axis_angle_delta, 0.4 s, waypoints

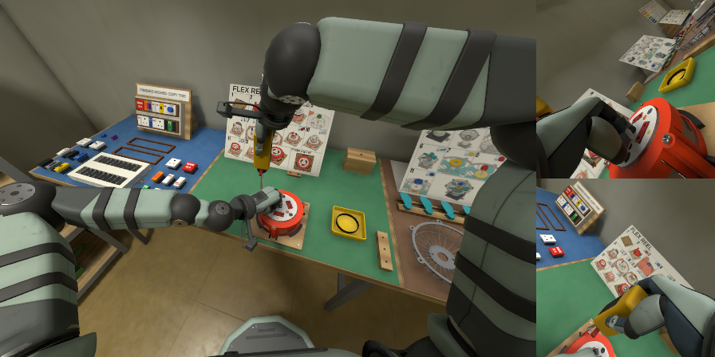R 498 -5 256, 1 20 -98, 99 -11 -1, 35, tips 16 17 104, 17 66 105, 3 65 105, -11 64 102. L 443 -55 73, 29 -42 -86, -49 70 -52, 0, tips 18 -37 68, 14 -41 105, 5 -36 62, -9 -34 56. Base. Camera 132 -3 521, 69 -4 -72, -6 -100 0

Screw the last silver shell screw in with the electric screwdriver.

right position: 0.1 -0.1 -0.1; rotation: 0.27 -0.03 0.96 0.1; gripper: 2.0; thumb: -0.1 3.8 -1.7; index: 0.0 -2.3 -0.6; middle: 0.0 -1.2 -0.3; ring: 0.1 -0.8 -0.1
left position: 0.1 0.0 -1.0; rotation: 0.90 0.40 -0.18 1.1; thumb: 0.0 0.0 0.0; index: 0.0 0.6 -0.2; middle: 0.0 0.0 0.0; ring: 0.0 0.0 0.0
base: 0.0 0.0 0.0
